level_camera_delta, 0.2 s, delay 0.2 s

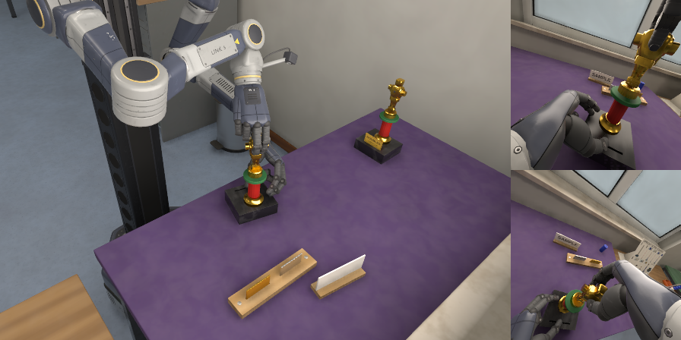R 28 556 742, 0 100 0, 19 0 -98, 21, tips 14 29 124, 24 65 125, 6 65 125, -10 43 56, -22 42 51. L 44 724 778, -33 56 -76, -87 12 47, 52, tips 15 -13 124, 24 -80 126, 7 -81 125, -10 -40 66, -21 -39 60. Base. Camera 774, 3 65 76, 100 -5 0

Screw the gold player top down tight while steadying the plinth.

R501482500500487500508t500495500i500504500m500504500r500500500l500500500 L500501500500500500502t497502500i500500500m500500500r500500500l500500500 B500500500
